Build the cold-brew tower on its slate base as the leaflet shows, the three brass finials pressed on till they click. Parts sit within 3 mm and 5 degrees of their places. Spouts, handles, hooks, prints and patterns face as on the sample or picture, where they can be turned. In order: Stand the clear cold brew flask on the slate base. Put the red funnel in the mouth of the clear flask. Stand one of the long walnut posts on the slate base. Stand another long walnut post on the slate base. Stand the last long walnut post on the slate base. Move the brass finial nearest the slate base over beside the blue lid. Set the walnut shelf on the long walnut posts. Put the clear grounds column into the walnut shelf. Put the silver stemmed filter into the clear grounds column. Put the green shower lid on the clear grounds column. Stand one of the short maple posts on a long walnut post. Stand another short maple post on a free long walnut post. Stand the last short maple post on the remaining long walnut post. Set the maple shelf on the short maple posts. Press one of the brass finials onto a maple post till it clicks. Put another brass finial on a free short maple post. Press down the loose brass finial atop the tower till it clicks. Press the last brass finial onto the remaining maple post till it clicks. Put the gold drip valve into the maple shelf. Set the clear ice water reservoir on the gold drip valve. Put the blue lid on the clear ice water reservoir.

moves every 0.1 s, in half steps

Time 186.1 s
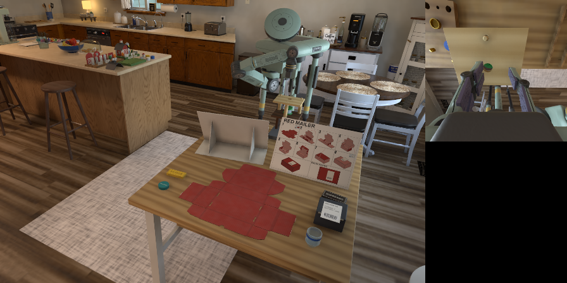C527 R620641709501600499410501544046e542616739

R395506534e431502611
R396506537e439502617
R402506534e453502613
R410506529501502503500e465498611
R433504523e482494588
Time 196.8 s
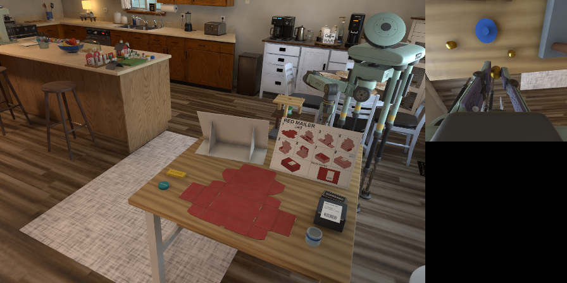C527 R686690695500600499416500555020e684640786

R456404497503522499500
R450408496502522501500
R447410497499524502500
R443410496500526500500
R441412495500526500500
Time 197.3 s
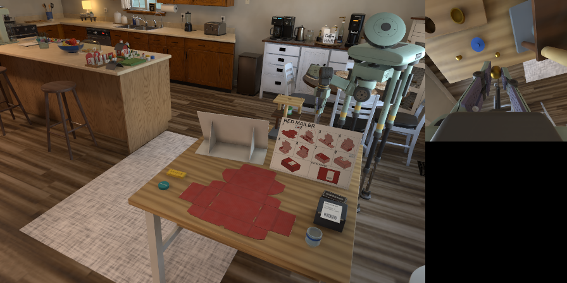C527 R672665695501600500431501572020e686627782

R437414495502526501500
R434418496501526503500
R428424495499526502500
R421428494499524502500
R414440495502524501500
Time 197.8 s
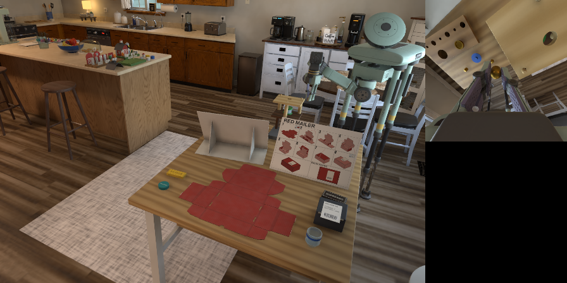C527 R652643693501600500450501587020e686617772

R408454494501522503500
R399472493501520503500
R395488493501518503500
R397502492501516503500
R408510494501512503500
